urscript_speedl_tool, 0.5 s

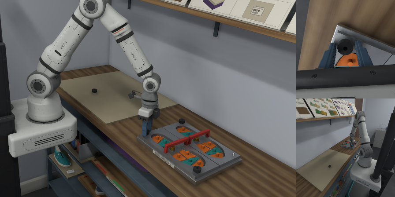R 55 710 1244, 0 100 0, 41 0 91, 37. Base. Camera 763, 4 41 91, 100 -9 0

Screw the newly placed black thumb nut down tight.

speedl(in_tool([0.000, 0.000, 0.001, 0.00, 0.00, 0.10]), a=5)
rq_move(255)
set_base([0.000, 0.000, 0.000])
